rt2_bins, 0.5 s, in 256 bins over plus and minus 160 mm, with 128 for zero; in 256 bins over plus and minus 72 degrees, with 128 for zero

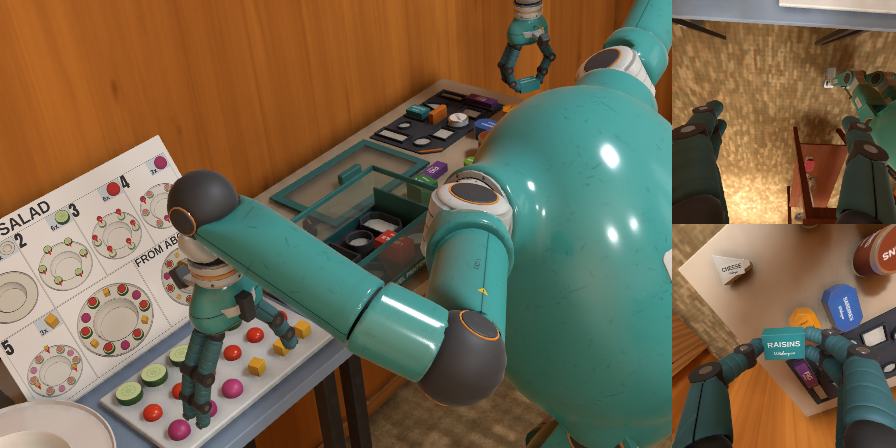R 402 -509 106, 0 1 -100, 48 88 1, 41, tips 0 -29 145, 12 29 146, -12 29 147. L 105 577 254, 0 0 -100, -1 -100 0, 126, tips 0 75 145, 12 -74 147, -12 -74 147. Base. Camera -556 1028 960, 60 -58 -55, -74 -66 -12

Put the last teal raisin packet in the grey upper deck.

0 181 139 119 129 128 71 203 128 126 128 128 130 129 128 129 128 128 128 128 128 128 128 0 128 128 128 128 128 128 128 128 128 128 128 128
